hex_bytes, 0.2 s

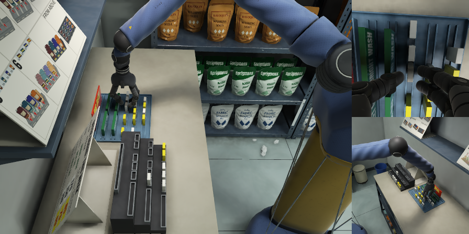R -198 969 1088, 1 100 0, 100 -1 2, 22, tips 0 -23 176, 15 21 178, -15 22 179. Base. Camera 1037, 3 70 71, 100 -5 0

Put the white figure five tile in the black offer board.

7F97F68778257FA801DB0800800800800800800800800800800800800
